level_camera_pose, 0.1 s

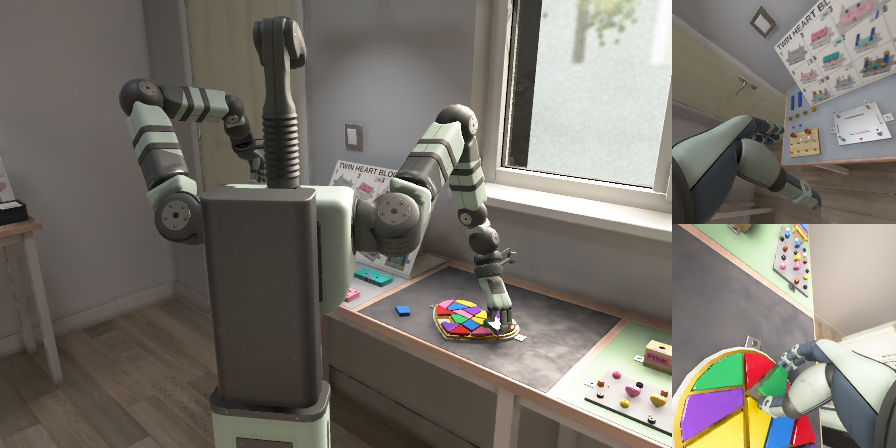R 369 628 1141, -5 99 15, 21 16 -96, 42, tips 13 10 104, 20 64 105, 5 64 105, -8 35 49. L -233 354 1493, 0 100 0, -16 0 -99, 81, tips 13 10 103, 18 -89 104, 3 -89 105, -11 -90 102. Base. Camera 661, -1 31 95, 100 2 0
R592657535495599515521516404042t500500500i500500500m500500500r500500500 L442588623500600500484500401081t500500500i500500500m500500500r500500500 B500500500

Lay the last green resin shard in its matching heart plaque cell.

R592658535495599515521516404027t501508500i500496500m500496499r500500501
